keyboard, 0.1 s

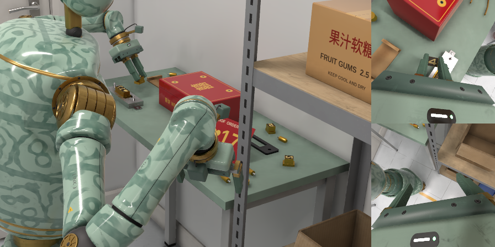R 59 601 1078, 18 84 51, 94 0 -33, 110. L -141 699 1973, 49 79 -35, -57 -1 -82, 23. Base. Camera 1581, 1 40 91, 100 -2 0

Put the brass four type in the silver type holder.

L> a6 s8 e4 x10
